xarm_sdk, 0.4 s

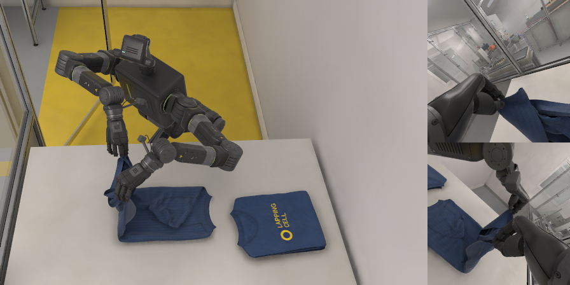R 429 248 1088, 8 11 -99, 58 80 14, 0, tips 14 46 123, 22 51 126, 6 47 125, -13 47 122, -28 49 109. L 563 378 1089, 40 -8 -91, -90 19 -41, 0, tips 14 -39 125, 21 -54 127, 1 -53 127, -13 -47 122, -28 -49 109. Base. Camera 1119 1140 2465, -53 -37 -76, -64 76 8
right.set_servo_cartesian([429.5, 247.9, 1088.4, 172.2, 0.1, 144.3])
right.set_gripper_position(0)
right.move_thumb(14.1, 45.7, 123.3)
right.move_index(22.3, 51.0, 125.9)
right.move_middle(5.6, 47.3, 124.5)
right.move_ring(-13.0, 47.4, 121.9)
right.move_little(-27.9, 49.1, 108.7)
left.set_servo_cartesian([563.0, 378.0, 1089.2, -156.1, 0.1, -101.7])
left.set_gripper_position(0)
left.move_thumb(14.2, -39.1, 125.4)
left.move_index(21.1, -54.1, 126.7)
left.move_middle(0.9, -52.9, 126.8)
left.move_ring(-12.6, -47.2, 121.7)
left.move_little(-28.0, -49.1, 109.2)
base.move(0.0, 0.0, 0.0)

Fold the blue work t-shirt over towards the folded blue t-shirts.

right.set_servo_cartesian([425.1, 242.4, 1089.9, 172.1, 0.0, 144.2])
right.move_thumb(19.9, 75.8, 107.2)
right.move_index(18.6, 30.0, 115.6)
right.move_middle(5.3, 40.4, 120.5)
right.move_ring(-13.0, 47.9, 121.9)
right.move_little(-27.9, 49.6, 109.2)
left.set_servo_cartesian([567.6, 383.1, 1090.0, -156.0, 0.1, -101.8])
left.move_thumb(19.4, -77.4, 105.8)
left.move_index(19.0, -31.0, 116.4)
left.move_middle(4.6, -40.5, 120.2)
left.move_ring(-12.6, -47.1, 121.7)
left.move_little(-27.9, -49.8, 109.2)
